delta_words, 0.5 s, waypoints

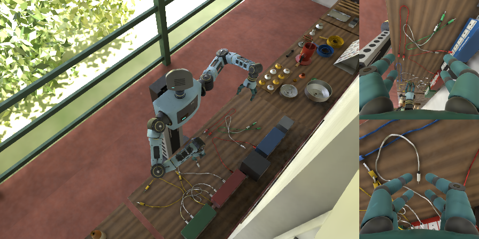R 50 1674 735, -2 100 5, 91 0 42, 23, tips 19 -20 131, 19 19 131, -19 19 131, -19 -19 131. L 405 1457 1105, -16 96 -22, 83 1 -56, 88, tips 18 53 131, 19 -52 131, -19 -52 131, -19 52 131. Base. Camera 2594, -4 85 53, 100 5 0

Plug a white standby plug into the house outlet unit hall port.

R down 106 near 4 cw 2 close 1t500500501i500500500m500500500r500500500 L right 0 tipaway 0 open 1t500500501m500500500r500500500 B500500500
